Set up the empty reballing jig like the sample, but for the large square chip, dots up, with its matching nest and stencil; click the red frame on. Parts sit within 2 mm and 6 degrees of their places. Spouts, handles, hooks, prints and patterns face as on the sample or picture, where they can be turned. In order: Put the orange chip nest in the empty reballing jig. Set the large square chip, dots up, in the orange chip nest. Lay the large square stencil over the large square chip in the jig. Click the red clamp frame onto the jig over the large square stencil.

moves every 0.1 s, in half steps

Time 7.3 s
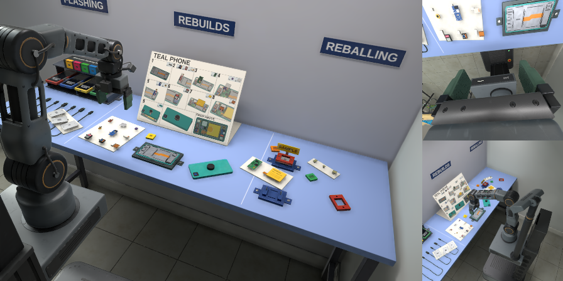C535 R423637494500600500595500470094e397563417

hold
R500494500
R500482500e500482500
R500466500e500464500
R500454500e500456500
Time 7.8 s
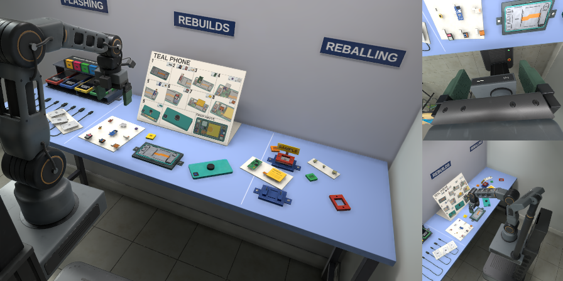C535 R423632494500600500595500470094e397559417

R500450500e500458498
R500452500e500458498
R500456500e500458500
R500458500e500458500
R500460500e500460500
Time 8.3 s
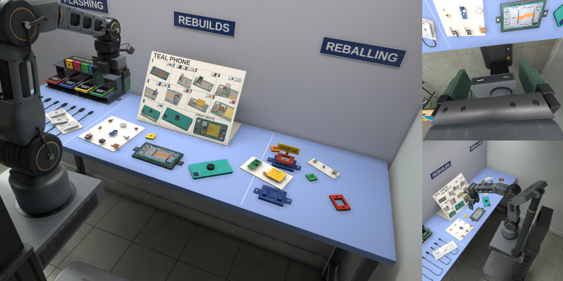C535 R423619494500600500595500470094e397548417

R500470500e500460502
R500484500e501470504
hold
hold
hold
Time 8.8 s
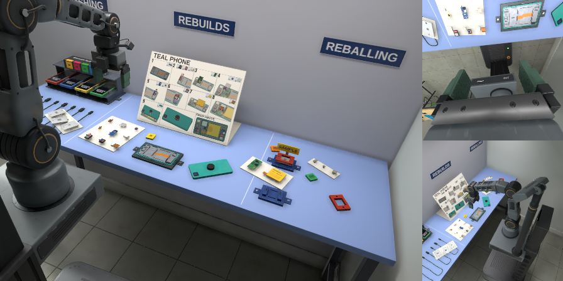C535 R423617494500600500595500470094e397542417

hold
hold
B500500497
B500500489
B500500479
R502500500 B500500470
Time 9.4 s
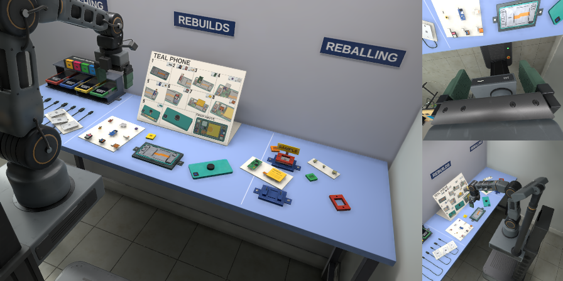C535 R427616492500600500594500466094e398542417

B500500462
R502500500 B500500453
B500500446
B500500440
B500500435
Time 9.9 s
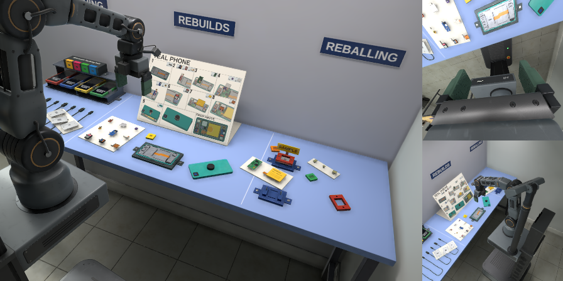C535 R446616483500600500586500448094e402542415

B500500429
R502500500 B500500424
B500500420
B500500418
B500500417
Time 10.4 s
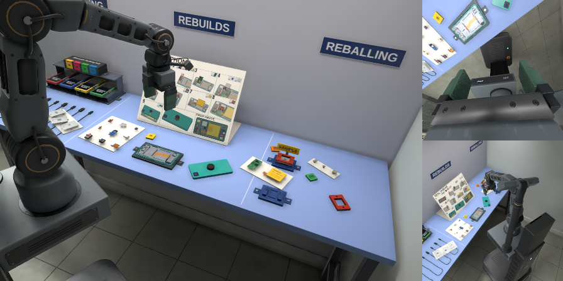C535 R470617462500600500567500426094e408542410

B500500417
B500500419
B500500420
B500500422
B500500426
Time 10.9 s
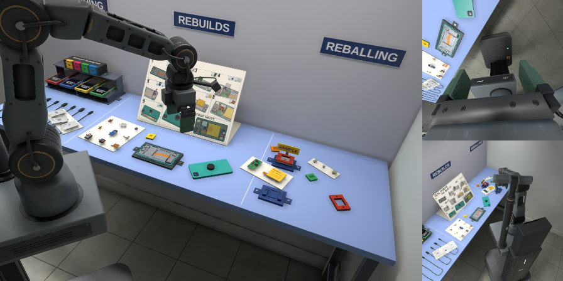C535 R488617435500600500542500409094e413542403

B500500431
B500500437
B500500444
B500500451
B500500459
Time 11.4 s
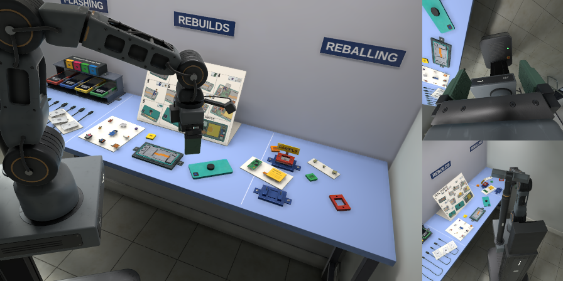C535 R495617413500600500522500402094e415542398

B500500468
R498500502 B500500477
B500500486
B501500494
B505500499
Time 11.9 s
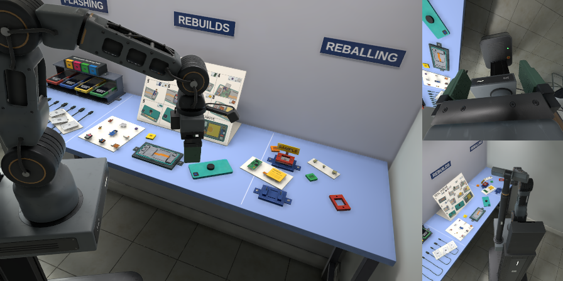C535 R496616407500600500516500401094e415542396

B513500500
R502500502 B524500501
B534500500
B543500500
B551500500
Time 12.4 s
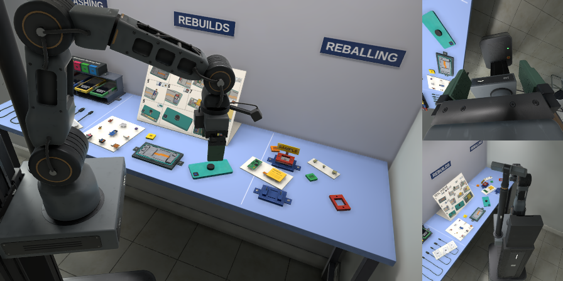C535 R512616409501600500516500401094e429542398

B557500500
B561500500
B565500500
B568500500
B570500500
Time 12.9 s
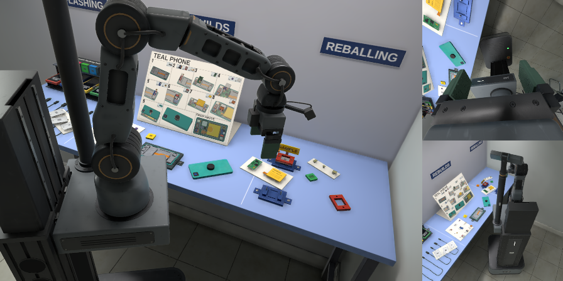C535 R547616415500600500516500401094e463542403

B568500500
B565500500
B562500500
B557500500
B550500500
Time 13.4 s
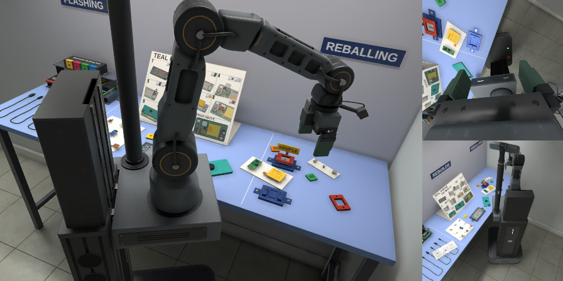C535 R580617420500600500516500401094e497542408

B543500500
B534500500
B524500500
B514500500
hold
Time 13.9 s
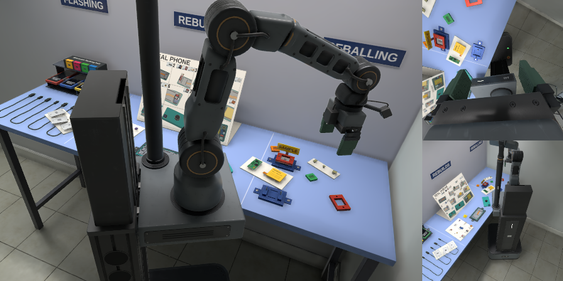C535 R594617422500600500516500401094e513542411

hold
hold
hold
hold
hold
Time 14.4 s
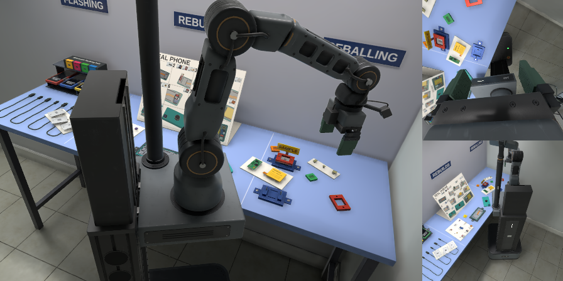C535 R593616422500600500516500401094e513542411

R498504511500498500500
R495510526500492502460
R490520547499486504460
R485526569499478504460
R482530584497472507500
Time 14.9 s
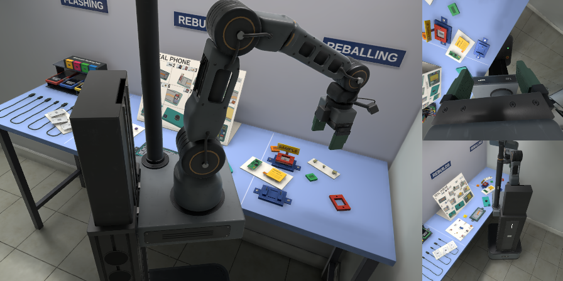C535 R591621434498600499528500404079e515542412

R481530588498466509460
R482530586498464509500
R483530582497464507500
R484528577497464507500
R486528575495464507500
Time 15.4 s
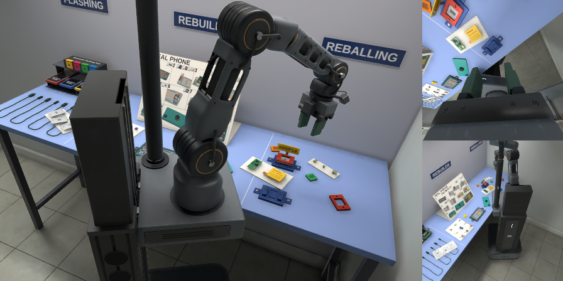C535 R586629456491599493558500419044e523545420

R487526570495466507500
R485528569495466507500
R485528569495464507500
R486528567495464505500
R488530566493464506500
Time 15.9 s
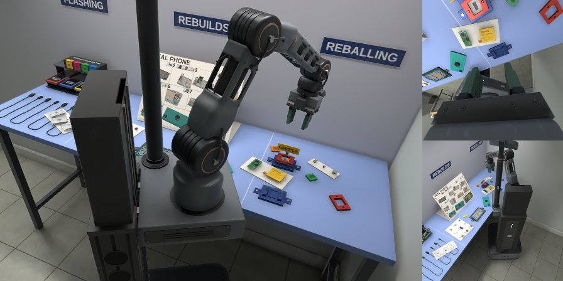C535 R583637475489598484582500442044e530550432

R488530566493464506500
R488534568493466504500
R487534569493466504500
R487538570493464504500
R487542572494464501500
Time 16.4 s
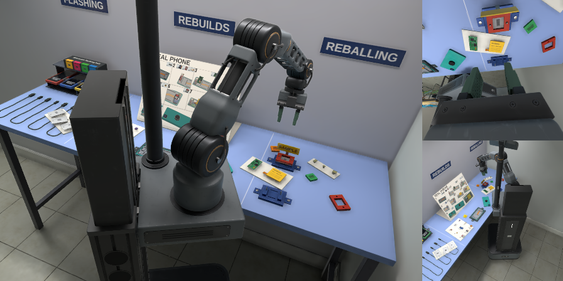C535 R579646494492596473596500473044e534559447

R488548574492466502500
R487554572492466502500
R490562564494468501500
R491562551496474501500
R494548530498484498500
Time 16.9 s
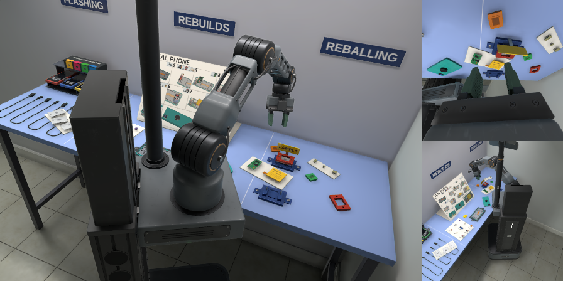C535 R576660510499594466600500499044e536575463

R498534511498490498500
R500516502500496500500
hold
hold
hold
R502510498
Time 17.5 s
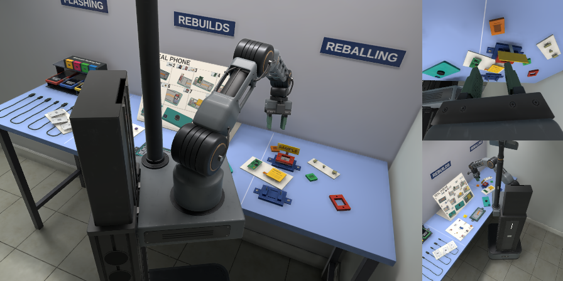C535 R576665512501594466600500503044e537578465

R504524501
R513546505
R522562507500502500500
R525572509
R520570508
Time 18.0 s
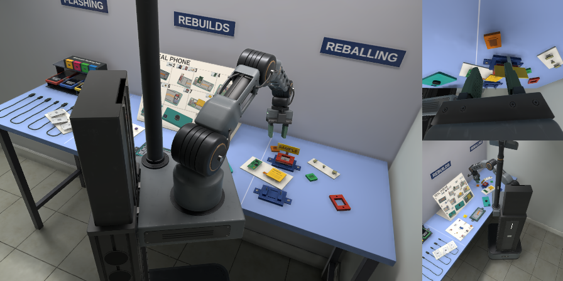C535 R580678513500594466600500502044e541588469

R511554504
R504532501
R502514500
hold
R500500500500502500500
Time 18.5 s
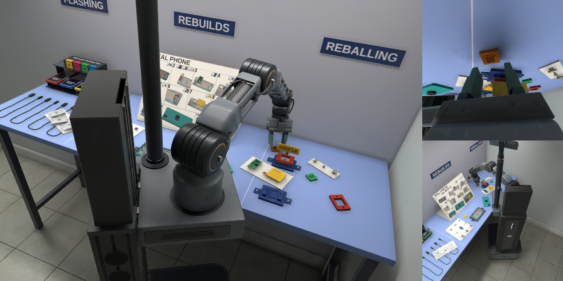C535 R582686514501594466600500502044e542594471

hold
hold
R498508498
R498518498
R500524500
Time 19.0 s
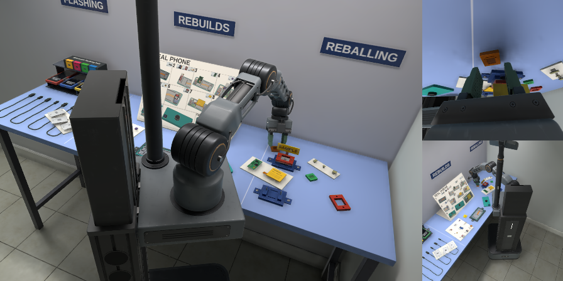C535 R582688514500594466600500501044e543595471

R500524500
R500520500
R500514500
hold
R500502500
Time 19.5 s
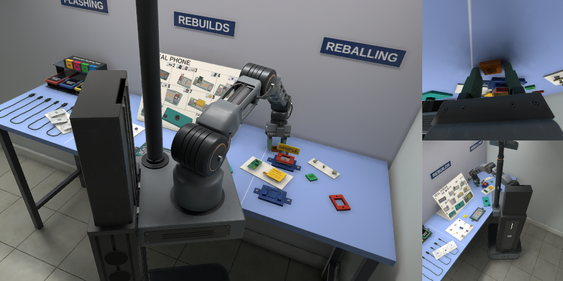C535 R582692514500594466600500501044e543598472

R500500500500498500497
hold
R500500500500500500500
hold
hold
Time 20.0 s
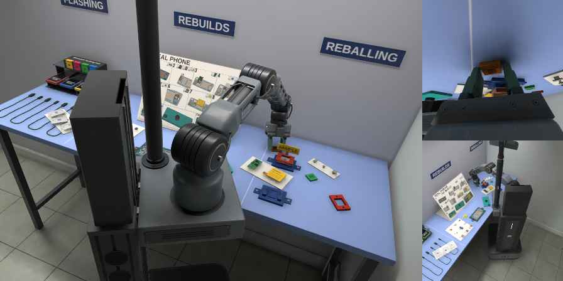C535 R582692514501594466600500502041e543598472

R500500500500500500497
hold
R500500498500500500497
hold
R500500500500500500497
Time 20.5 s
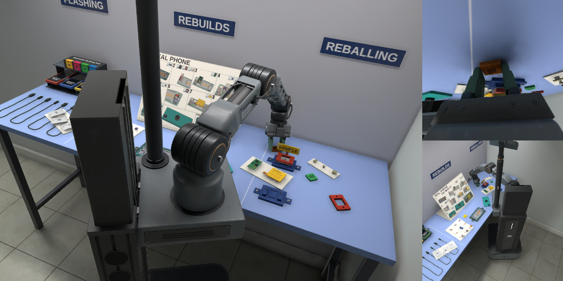C535 R582693514501594466600500502035e543598472

hold
R500500500500500500497
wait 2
R500498500
R500494500
R500486500
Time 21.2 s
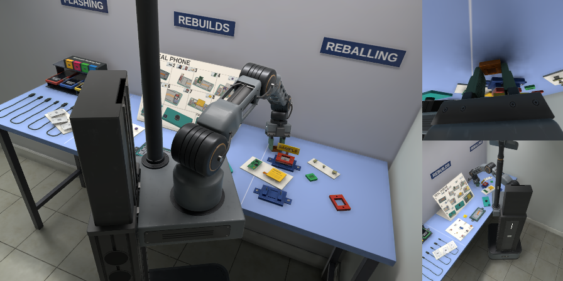C535 R582692514501594466600500502033e543598472

R500474500
R500466500
R500470500
R500482500
R500492500
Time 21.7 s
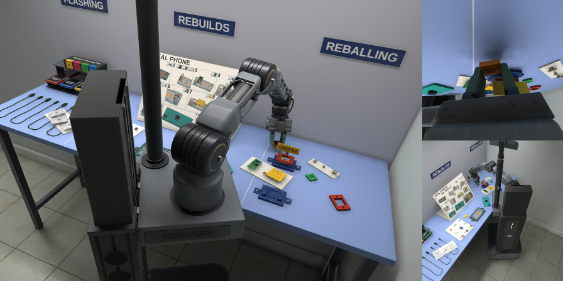C535 R582685514501594466600500502033e542593471

hold
hold
R500486500500504500500
R500470500500508500500
R500444498500514500500
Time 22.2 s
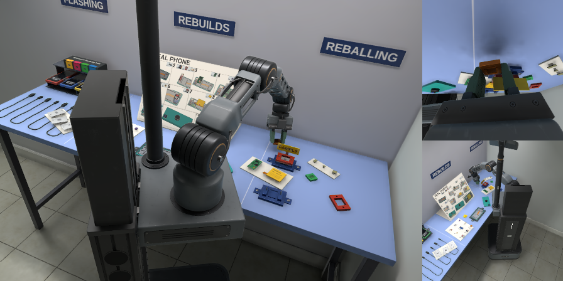C535 R582682514500594466600500499033e542591470

R497424495500522500500
R495410489500530500500
R494408483500536500500
R492416473500538500500
R489428461500538500500
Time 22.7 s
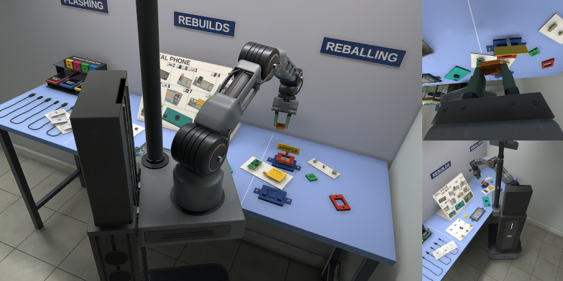C535 R580660510490594468596500471033e540578463

R486452448500536500500
R485472440498536500500
R484490436498538500500
R484502438500538500500
R487508439500538500500
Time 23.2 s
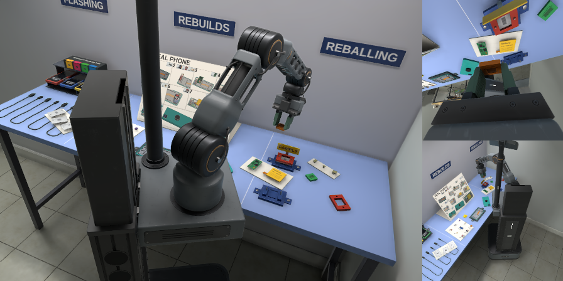C535 R576653494480594473580500440033e538565452

R487510443500536500500
R488512445500536500500
R488512445500538500500
R488512447500536500500
R489512449500536500500
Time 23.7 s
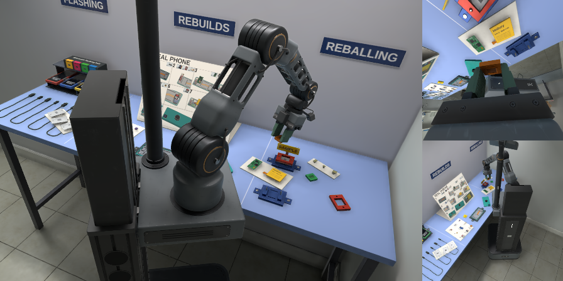C535 R573656479472594482555500416033e537558442

R489512449500538502500
R491514449500538502500
R491514451500536500500
R490516453498536500500
R490518453498536500500
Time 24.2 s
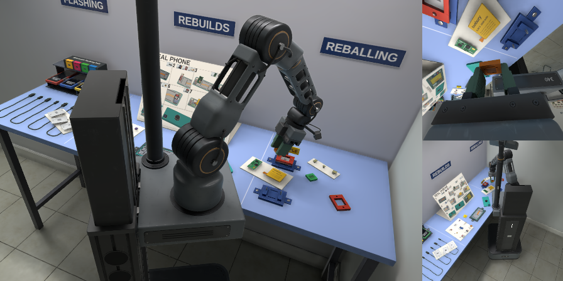C535 R570660467467594492526500403033e537554434

R492520453500536500500
R492524453500538498500
R492530453500538500500
R492536457500536500500
R493542461500536500500
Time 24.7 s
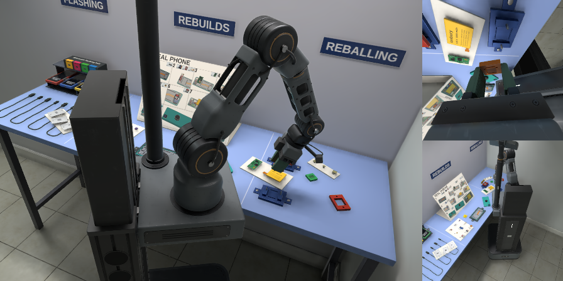C535 R568668453466594505487500401033e539553428

R493548467500534500500
R494550473500530500500
R496540482498522498500
R498526492498512498500
R500512498500506500500
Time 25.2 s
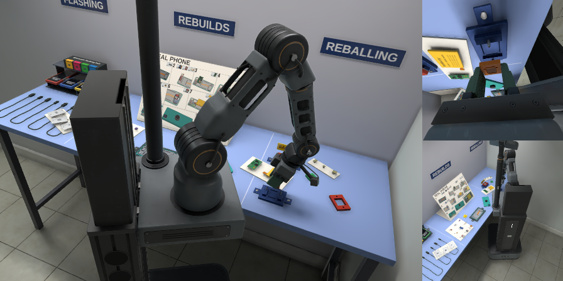C535 R566679447468594512464500407033e546557427

hold
hold
hold
R500510500
R500520498
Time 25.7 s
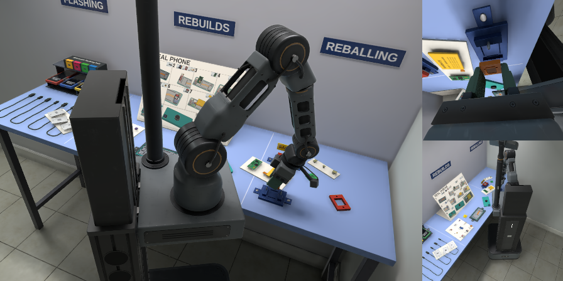C535 R566680447469594513463500407033e547558427

R500532498
R500538498
R498534500
R500522500
R500510500
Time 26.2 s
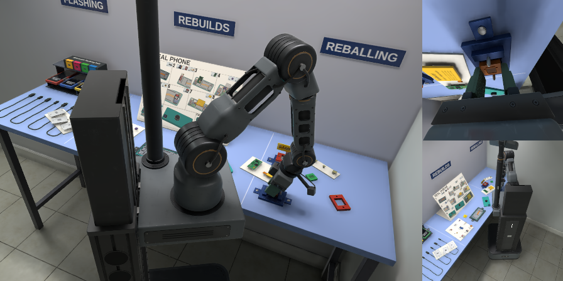C535 R566688447468594513463500407033e552563429

hold
hold
R500504500500502500500
R502508500
R502510500500502500500
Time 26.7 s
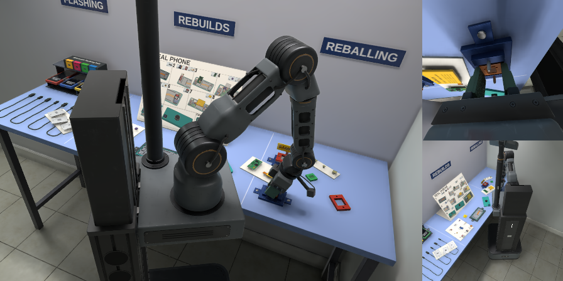C535 R566690447468594513462500407033e553564429

R500508500
hold
R500504500500500500507
hold
hold
hold
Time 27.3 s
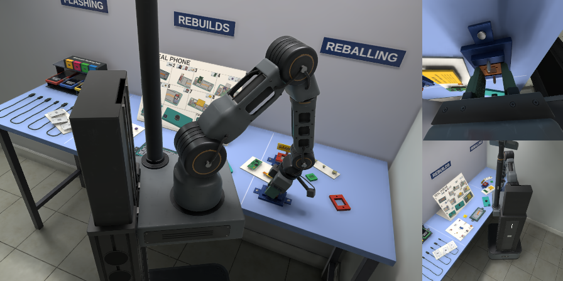C535 R567690447469594513462501407035e553564429

hold
hold
R497502497
R497496497
R498486498
R500472500
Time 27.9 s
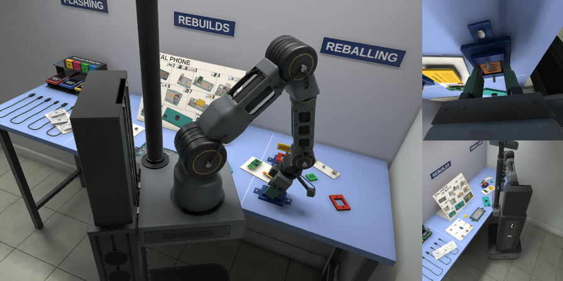C535 R566689447469594513462501407040e553563429

R500462500
R500468500
R500478500
R500490500
hold
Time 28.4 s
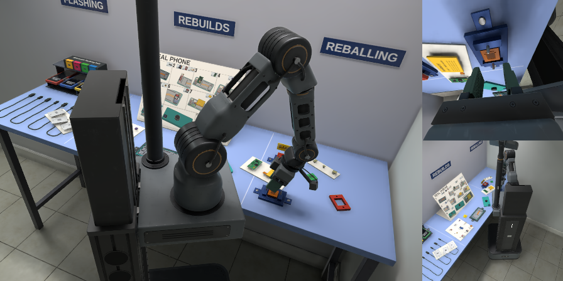C535 R566682447469594513462500407040e548559427

hold
hold
R504486501
R511472506500502498497
R530456516497504497500
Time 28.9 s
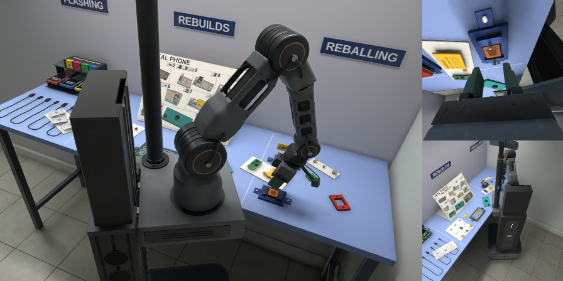C535 R568678448470594513461500408040e546557426

R551446526497504495500
R574444537496506491500
R588450544495506489497
R595460549495506487500
R597468548493508487497
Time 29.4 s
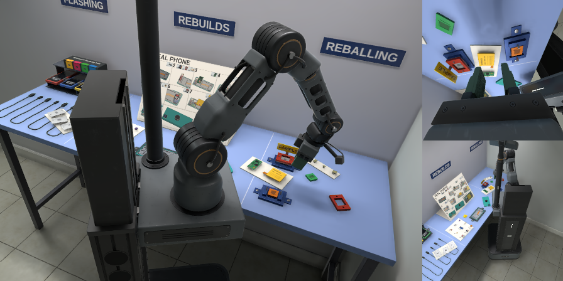C535 R590664459480597510456500410031e544556428

R599476550493508487500
R603486551495508485497
R603496551495508485500
R601504551493508487497
R600516552493508487500
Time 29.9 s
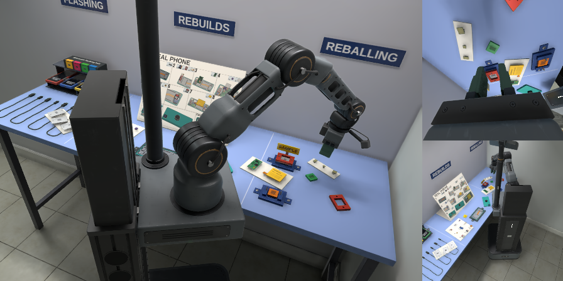C535 R614661471491599505450500413025e555568436

R599528550493506487500
R587542542495506489500
R569552534496504493500
R541546520497502495500
R518536508499502496500
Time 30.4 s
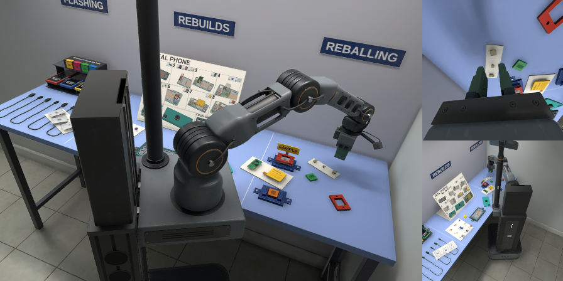C535 R635672481498600500446499416025e566591443

R505518503
hold
hold
hold
R500510498
R500522498
